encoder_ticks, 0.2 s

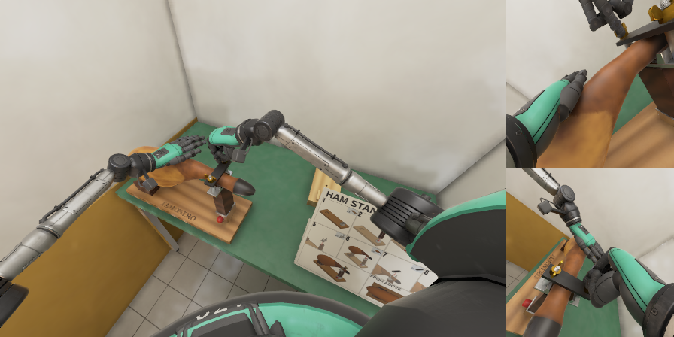R joints 32 31 -38 103 51 -57 -7, 502 -35 305, 17 20 -97, 64 72 26, 0, tips 21 44 80, 18 43 123, 6 43 74, -10 40 66, -23 39 60. L joints 43 29 -52 64 107 -35 -67, 592 66 217, 25 -39 -89, -49 74 -46, 27, tips 49 -106 74, 27 -144 97, 4 -153 102, -18 -145 98, -40 -123 86. Torso joints 448. Base. Head -16 48. Camera 72 -22 725, 64 -18 -74, -27 -96 0
2407,2398,1615,3225,2628,1404,1964,0,21,44,80,18,43,123,6,43,74,-10,40,66,-23,39,60,2539,2373,1456,2773,3268,1650,1289,27,49,-106,74,27,-144,97,4,-153,102,-18,-145,98,-40,-123,86,448,0,0,2048,1867,2594

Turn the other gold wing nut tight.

2426,2396,1620,3183,2659,1411,1929,0,21,44,80,17,49,124,6,43,74,-10,40,66,-23,39,59,2524,2355,1468,2744,3280,1649,1238,28,50,-105,74,27,-143,97,4,-153,102,-17,-145,98,-40,-123,86,447,0,0,2048,1867,2594
